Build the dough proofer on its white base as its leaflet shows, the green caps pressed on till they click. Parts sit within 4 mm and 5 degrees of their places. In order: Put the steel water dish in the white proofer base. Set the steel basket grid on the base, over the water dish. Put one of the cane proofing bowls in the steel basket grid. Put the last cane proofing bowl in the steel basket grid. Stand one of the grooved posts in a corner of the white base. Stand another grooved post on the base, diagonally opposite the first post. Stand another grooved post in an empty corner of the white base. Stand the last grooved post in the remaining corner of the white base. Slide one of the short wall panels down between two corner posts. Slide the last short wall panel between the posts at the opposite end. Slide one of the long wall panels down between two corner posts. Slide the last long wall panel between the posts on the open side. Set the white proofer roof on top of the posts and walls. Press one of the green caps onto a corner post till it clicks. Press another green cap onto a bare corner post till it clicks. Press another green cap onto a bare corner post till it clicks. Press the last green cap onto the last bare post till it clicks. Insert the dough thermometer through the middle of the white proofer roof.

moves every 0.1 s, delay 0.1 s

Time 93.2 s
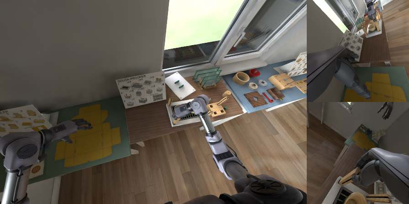C564 R545684311504600498403503478017t516531624i522564625m505562625r488543555l472540551e585648244 L397648274500600500433500426096t515512623i526395624m505394625r484394622l460398603e387621181 E483563

R494504503
R501506499m500477488
R499504500
R496502502
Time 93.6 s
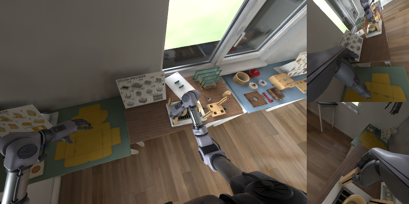C564 R541686313513599491405509470017t516531624i522564625m505562625r488543555l472540551e572649251 L397647274500600500432500426096t515512623i526395624m505394625r484394622l460398603e387621181 E483563

R497501502
R500501501501500502500
R505502497503500504500
R511503493505500507500
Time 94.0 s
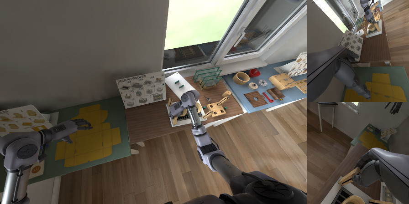C563 R540686313512599491405509470017t516531624i522564625m505562625r488543555l472540551e571649251 L397647274500600500433500426096t515512623i526395624m505394625r484394622l460398603e387621181 E483563

R513504491506500508500
R511506493504500507500
R507508495503500504500
R503512498501500502500
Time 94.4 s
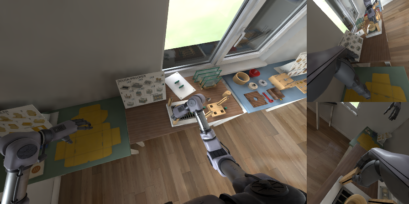C564 R544688311502600498405502470017t516531624i522564625m505562625r488543555l472540551e583648245 L397647274500600500433500426096t515512623i526395624m505394625r484394622l460398603e387621181 E483563

R501513499
R500509500
R500503500
hold
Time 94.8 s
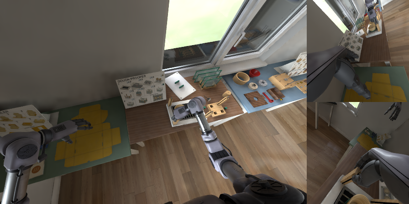C564 R545693310500600499405500470017t516531624i522564625m505562625r488543555l472540551e584648243 L397647274500600500433500426096t515512623i526395624m505394625r484394622l460398603e387621181 E483563

hold
R500500500t504534485i498481493m500482492
R500499500t501512497i499493498m500494498
Rt500499500i500501500m500501500
hold
R500499500i500501500
R500497500t500500499i500501500m500501500
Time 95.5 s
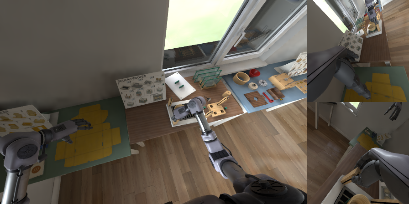C564 R545692310501600499405500470021t515528625i522565625m505563626r488543555l472540551e584648243 L397647274500600500433500426096t515512623i526395624m505394625r484394622l460398603e387621181 E483563

R500487500t500498500i500503500m500503500
R501475500500502500500t500494499i501507499m500506499r500499503l500499502
R508466499501509500500t500492500i501509500m500509499r500497506l501498505
R516464497500517500500t500492500i501508500m500508500r500498507l501497506
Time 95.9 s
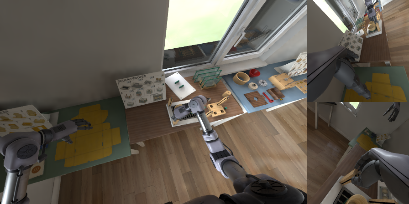C564 R545687310501600499404500471027t515526624i522569625m505567626r488543556l472540551e586648244 L397647274500600500433500426096t515512623i526395624m505394625r484394622l460398603e387621181 E483563

R521468495500524500500i500504500r500499506l500498505
R522473495500526501500t500498500i500501500r500500504l500500504
R516486495500520501500i500499500r500500503
R509498497500512501500
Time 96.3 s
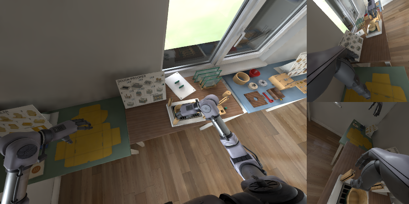C564 R553674309501600499400501501042t515518624i523576625m505574625r489540564l473537558e609638239 L397647274500600500433500426096t515512623i526395624m505394625r484394622l460398603e387621181 E483563

R503503499l500500501
hold
hold
hold
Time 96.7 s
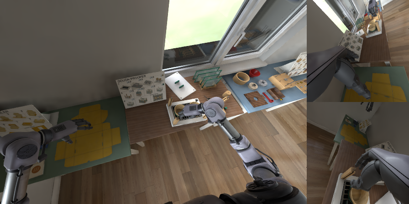C564 R555673308500600499401500512042t515518624i523575625m505575625r489541566l473538560e616633236 L397647274500600500433500426096t515512623i526395624m505394625r484394622l460398603e387621181 E483563

hold
B499496503
B497489507
B494480512
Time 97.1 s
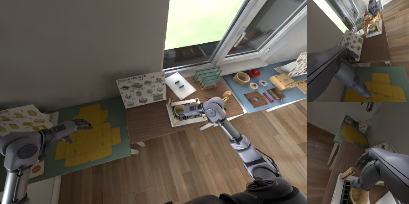C564 R555673308500600499401500511042t515518624i523575625m505575625r489541566l473538560e615633236 L397647274500600500432500426096t515512623i526395624m505394625r484394622l460398603e386621181 E483563

B492471516
B490463521
B488455526
B486450530
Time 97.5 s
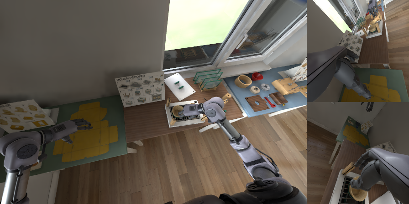C563 R555673308500600499401500511042t515518624i523575625m505575625r489541566l473538560e614633235 L397647274500600500433500426096t515512623i526395624m505394625r484394622l460398603e384621182 E483563

B485443533
B484439535
B483435538
B482432540
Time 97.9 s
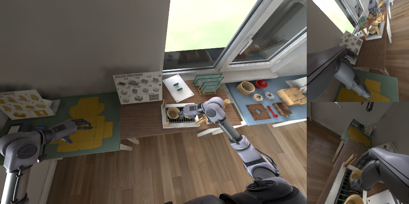C563 R555673308500600499401500511042t515518624i523575625m505575625r489541566l473538560e613633235 L397647274500600500433500426096t515512623i526395624m505394625r484394622l460398603e383621182 E483563

B482429542
B482427542
B482427542
B482430541
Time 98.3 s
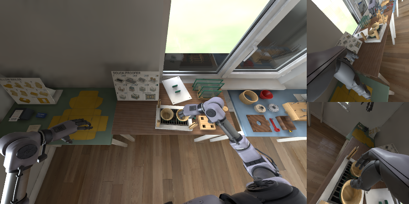C564 R555673308500600499401500511042t515518624i523575625m505575625r489541566l473538560e612633235 L397647274500600500433500426096t515512623i526395624m505394625r484394622l460398603e383621182 E483563

B482433540
B483436537
B485441534
B486444532
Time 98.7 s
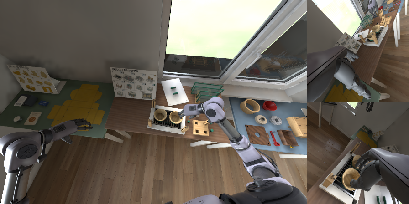C564 R555673308500600499401500511042t515518624i523575625m505575625r489541566l473538560e613633235 L397647274500600500433500426096t515512623i526395624m505394625r484394622l460398603e383621182 E483563

B487451529
B488458525
B490466520
B493474515
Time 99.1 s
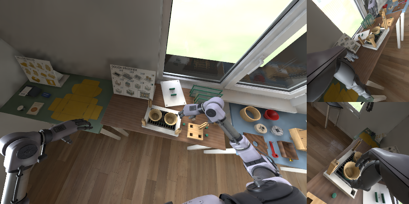C564 R555673308500600499401500511042t515518624i523575625m505575625r489541566l473538560e614633236 L397647274500600500433500426096t515512623i526395624m505394625r484394622l460398603e385621181 E483563

B495482510
B497491506
hold
hold
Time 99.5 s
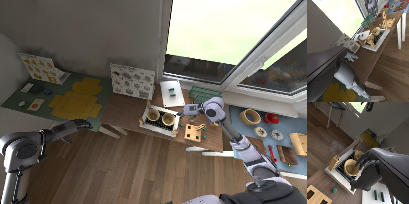C564 R555673308500600499401500511042t515518624i523575625m505575625r489541566l473538560e615633236 L397647274500600500433500426096t515512623i526395624m505394625r484394622l460398603e387621181 E483563

hold
hold
hold
R500498500500501500500
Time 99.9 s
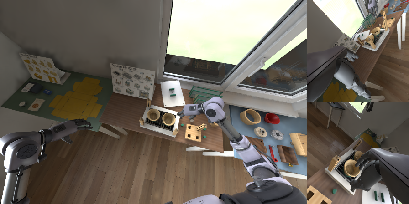C564 R555673308500600499401500511042t515518624i523575625m505575625r489541566l473538560e616633236 L397647274500600500433500426096t515512623i526395624m505394625r484394622l460398603e387621181 E483563

R502491500500505500500
R503484499500511500500
R507490498500522500500
R511501497500531500500
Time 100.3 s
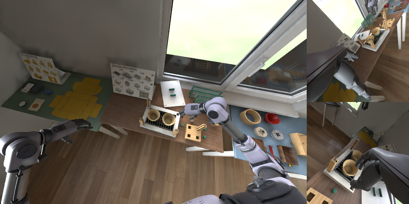C563 R556669308500600499402500522042t515518624i523575625m505575625r489541566l473538560e620629236 L397647274500600500433500426096t515512623i526395624m505394625r484394622l460398603e387621181 E483563

R516509495500536500500
R519509495501537500500
R523509494501537500500
R527509493501538500500
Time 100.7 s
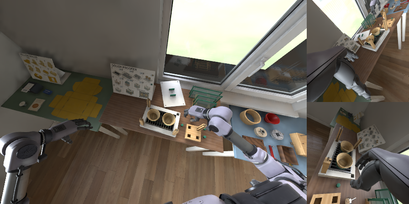C564 R563672306500600499425500567042t515518624i523575625m505575625r489541566l473538560e628623226 L397647274500600500433500426096t515512623i526395624m505394625r484394622l460398603e387621181 E483563

R531509492501537500500
R534509492501537499500
R539510491500537499500
R541510490500537499500
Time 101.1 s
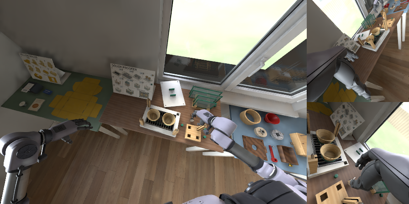C564 R576675303499600500470500595042t515518624i523575625m505575625r489541566l473538560e631617215 L397647274500600500433500426096t515512623i526395624m505394625r484394622l460398603e387621181 E483563

R546510489500536499500
R545512489501534499500
R532519493501523499500
R514525496500511499500
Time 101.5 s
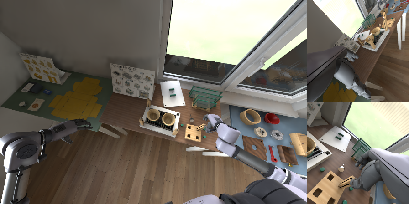C563 R593680299500600500517500598042t515518624i523575625m505575625r489541566l473538560e637607213 L397647274500600500433500426096t515512623i526395624m505394625r484394622l460398603e387621180 E483563

R503520498
hold
hold
hold
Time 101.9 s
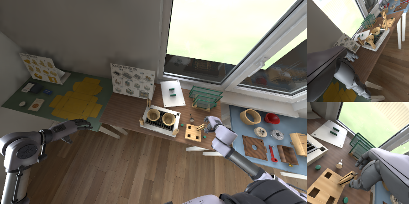C563 R595686298500600500523500597042t515518624i523575625m505575625r489541566l473538560e630617205 L397647274500600500433500426096t515512623i526395624m505394625r484394622l460398603e387621181 E483563

R500507500t500501500i500499500m500498500
R500515500500501500500t500504500i500496500m500495500
R499518499i500496500m500495500
R500516499t500504500i500496500m500495500
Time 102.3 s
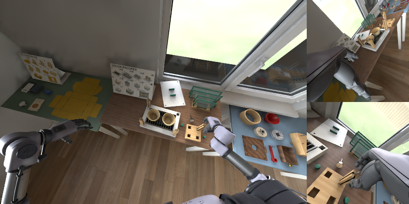C564 R595690298500600500523500597037t515520624i523573625m505571625r489541566l473538560e626621203 L397647274500600500433500426096t515512623i526395624m505394625r484394622l460398603e387621181 E483563

R501511500t500504500i500496500m500495500
R500506500i500496500m500495500
R500503500t500503500i500496500m500495500
Rt500504500i500496500m500494500
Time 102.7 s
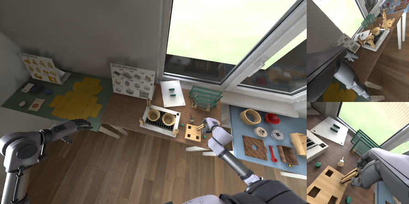C564 R595694298500600500523500597027t515525624i522568625m505565626r489541566l473538560e621626201 L397647274500600500433500426096t515512623i526395624m505394625r484394622l460398603e387621181 E483563

Ri500496500m500494500
Rt500499500i500495500m500499499
Ri500495500m500500499
Ri500495500
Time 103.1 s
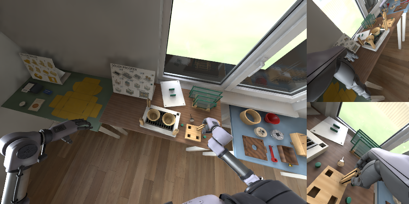C564 R595694298500600500523500597023t515525624i522563625m505562626r489541566l473538560e621626201 L397647274500600500433500426096t515512623i526395624m505394625r484394622l460398603e387621181 E483563

Rt500502500i500499500m500499500
Rt501520495i499493497m500491497r500500499l500500498
Rt504537486i499485493m500484492r500500497
Rt506545477i498478489m500479488l500500497
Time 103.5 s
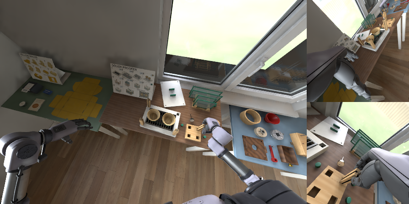C564 R595694298500600500523500597019t515527624i522561625m505560625r489541565l473538559e621626201 L397647274500600500433500426096t515512623i526395624m505394625r484394622l460398603e387621181 E483563

Rt506543478r500500497
Rt506543478i498476490m500478489r500500497l500500498
R500498501l500500498
R500487501m500478488r500500497l500500498
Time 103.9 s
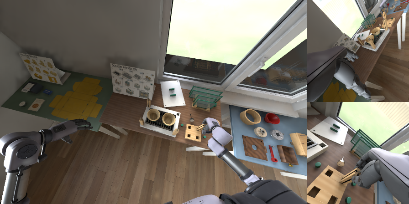C564 R595694298500600500523500597017t515529624i522561625m505560625r489541561l473538556e621626201 L397647274500600500433500426096t515512623i526395624m505394625r484394622l460398603e387621181 E483563

R499475501
R493468506i498476489r500501497l500501498
R483469513
R471478525500502500500
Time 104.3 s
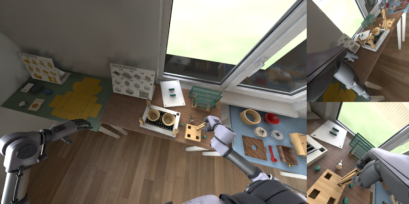C564 R593684300500600500523500597017t515529624i522561625m505560625r488541558l473539554e627620205 L397647274500600500433500426096t515512623i526395624m505394625r484394622l460398603e387621181 E483563

R461488533r500501499l500501498
R452493538500502500500
R449494541500502500500
R446494543500502500500
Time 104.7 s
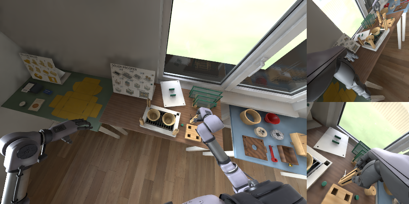C564 R577679313500600500526500596017t515529624i522561625m505560625r488542556l472540551e602643211 L397647274500600500433500426096t515512623i526395624m505394625r484394622l460398603e387621181 E483563

R446493544500502500500
R456501536
R470512525500501500500
R484518513
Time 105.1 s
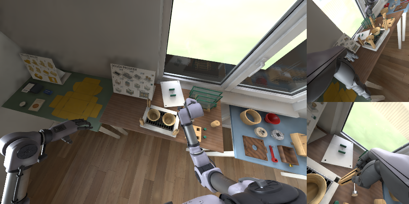C563 R557678330500600500528500596017t515529624i522561625m505560625r488542556l472540551e565654228 L397647274500600500433500426096t515512623i526395624m505394625r484394622l460398603e387621181 E483563

R494515504
R500509500
R501504499
hold
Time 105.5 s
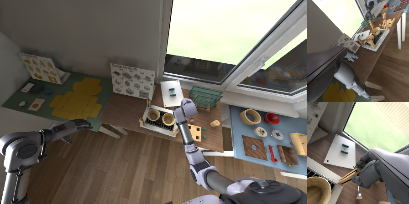C564 R554683332500600500529500596017t515529624i522561625m505560625r488542556l472540551e559654230 L397647274500600500432500426096t515512623i526395624m505394625r484394622l460398603e387621181 E483563

R500500500
hold
R504500494505498502500
R509500486512495505500
R510503485512495505500
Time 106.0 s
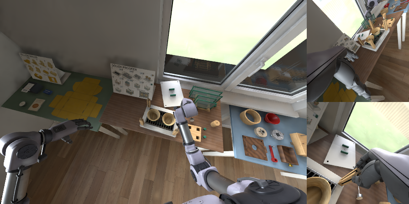C563 R555684331499600502528498596017t515529624i522561625m505560625r488542556l472540551e560654228 L397647274500600500433500426096t515512623i526395624m505394625r484394622l460398603e387621180 E483563

R505505492507497503500
R500505500
R499504500
R501503497
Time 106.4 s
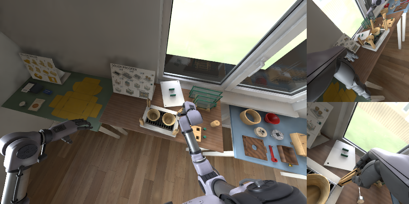C563 R557685328494599513524488596017t515529624i522561625m505560625r488542556l472540551e567654218 L397647274500600500433500426096t515512623i526395624m505394625r484394622l460398603e387621181 E483563

R502501496
R501501499498500500500
R499501504496500499500
R495502510494500497500
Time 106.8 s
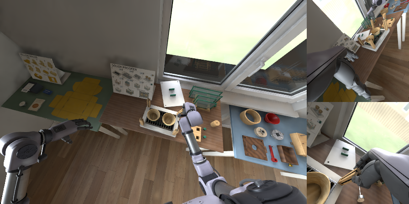C564 R557686327494599512524489597017t515529624i522561625m505560625r488542556l472540551e568654218 L397647274500600500433500426096t515512623i526395624m505394625r484394622l460398603e387621181 E483563

R493504513492500495500
R493505512492500495500
R495506508494500497500
R497511504
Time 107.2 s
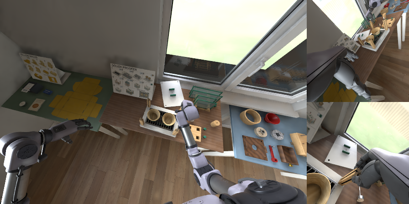C563 R555688331499600503523498597017t515529624i522561625m505560625r488542556l472540551e562654227 L397647274500600500433500426096t515512623i526395624m505394625r484394622l460398603e387621181 E483563

R499514502
R500511500
hold
hold
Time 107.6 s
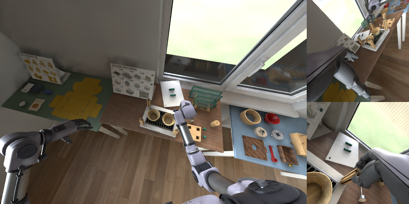C564 R555692332500600500523500597017t515529624i522561625m505560625r488542556l472540551e561654228 L397647274500600500432500426096t515512623i526395624m505394625r484394622l460398603e387621181 E483563

R500499500t506540482i498478490m500480489r500501499
Rt502519495i499490497m500490496
Rt500500499i500501500m500499500r500499500
Rt500500499m500501500r500499501
R500499500t500500499i500501500
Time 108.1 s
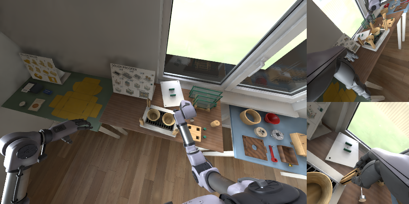C564 R555692332500600500523500597020t515526624i522562626m505561626r488542556l472540551e561654228 L397647274500600500433500426096t515512623i526395624m505394625r484394622l460398603e387621181 E483563

R500497500i500501500m500501500
R500489500t500499500i500502500m500502500
R500480500t500496500i501506499m500506499r500500501l500499501
R500476500t500493500i501508499m500510499r500499505l500499504
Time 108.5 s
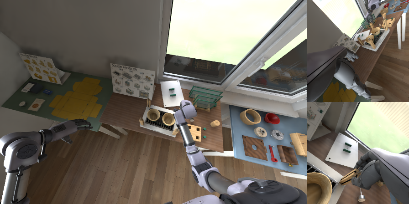C564 R555689332500600500523500597024t515525624i522564626m505563626r488542557l472540551e561654228 L397647274500600500433500426096t515512623i526395624m505394625r484394622l460398603e387621181 E483563

R500478500t500495501i501508500m500509500r500499505l500499505
R500486500t500498501r500499506l500499505
Rr500499505l500499504
hold
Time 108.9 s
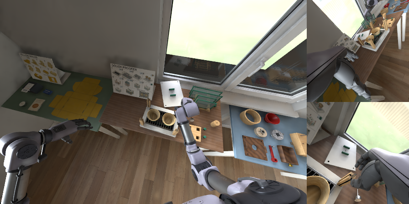C563 R555682332500600500523500597038t515520624i523573625m505573625r489541563l473538557e561654230 L397647274500600500433500426096t515512623i526395624m505394625r484394622l460398603e387621181 E483563

Rl500500502
R502499501t500503500i500499500m500498500r500500501l500500501
R509491503t500506500i500495500m500495500
R520484507501499499500t500506500
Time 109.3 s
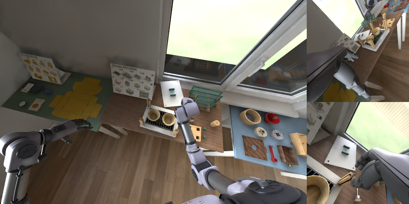C564 R555682332500600500523500597036t515522625i523573625m505572625r489540566l473538559e561654230 L397647274500600500433500426096t515512623i526395624m505394625r484394622l460398603e387621181 E483563

R540490514502498499500t500505500i500495500m500495500
R557503519503497500500t500504500i500495500m500495500
R568510521503497500500t501511497i500495499m500495498r500500499l500500499
R569510522503497500500t500501500i500499500m500499500r500499500l500500501
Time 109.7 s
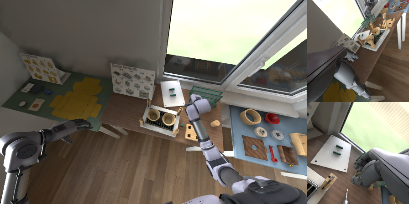C564 R573680338501600503520497598022t515528625i522566625m505565625r489540566l473538559e580651234 L397647274500600500433500426096t515512623i526395624m505394625r484394622l460398603e387621181 E483563

R567511522504497500500t500505498i500497499m500497499r500499500l500499500
R567511521504497500500t501515495i499491498m500492498r500500498l500500498
R567511521504497499500t500501500i500499500m500499500r500501500l500500499
R564512521504497499500t500493502i500503501m500503501l500500501
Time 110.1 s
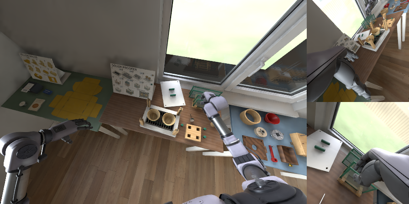C564 R601684347501600507516493598004t516540621i522559624m505559623r489540565l473537558e608639238 L397647274500600500433500426096t515512623i526395624m505394625r484394622l460398603e387621181 E483563

R542520514m500505502
R518527505r500500501
R503522500
hold
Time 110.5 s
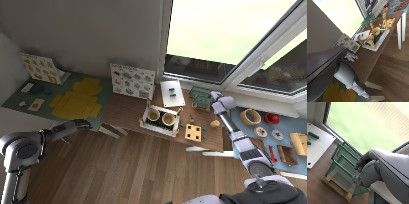C564 R615692352501600510514490599019t515530624i522564625m505564625r489540566l473537560e613633243 L397647274500600500433500426096t515512623i526395624m505394625r484394622l460398603e387621181 E483563

hold
hold
R499509500t500501500i500499500m500498500
R500517501t500504500i500496500m500495500
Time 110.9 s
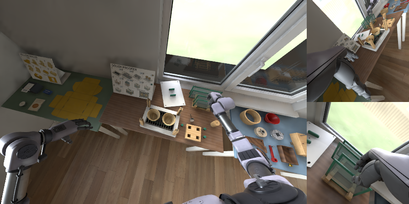C564 R615693352502599510514490599019t515530624i522564625m505564625r489540566l473537560e612635243 L397647274500600500433500426096t515512623i526395624m505394625r484394622l460398603e387621181 E483563

R500520500
R500517500t500504500i500496500m500495500
R500513500t500504500i500496500m500495500
R500508501i500496500m500495500
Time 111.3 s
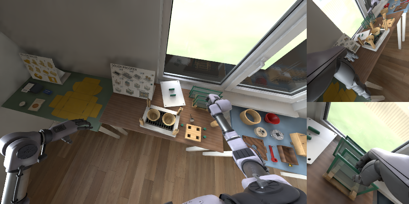C564 R615701352501600510514490599010t515534624i522560625m505558625r489540566l473537560e607637244 L397647274500600500433500426096t515512623i526395624m505394625r484394622l460398603e387621181 E483563

Rt500504500i500495500m500495500
Rt500504500i500495500m500495500
R500500499t500504500i500495500
Rt500507498i500496499m500496498r500500499l500500499
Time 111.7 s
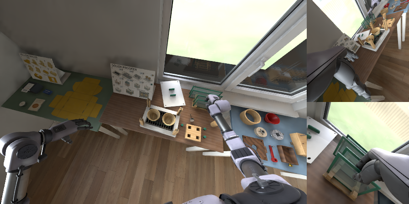C564 R615702353501599510514490599002t515537625i521555626m505553626r489540566l473537560e606638245 L397647274500600500433500426096t515512623i526395624m505394625r484394622l460398603e387621181 E483563

Rt503525489i499489495m500489493r500500497l500500498
Rt505539478i498481490m500482488l500500497
R500498500t506541473i498478488m500480486r500500497
R500487501t507541474i498477488m500478486r500500497l500500497
